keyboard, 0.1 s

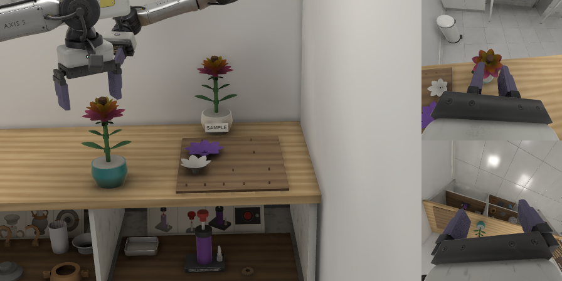R -247 434 1264, 0 100 0, -86 0 -52, 94. L -313 573 1971, -23 50 -83, -96 0 27, 29. Base. Camera 927, -1 39 92, 100 3 0

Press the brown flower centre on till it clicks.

-
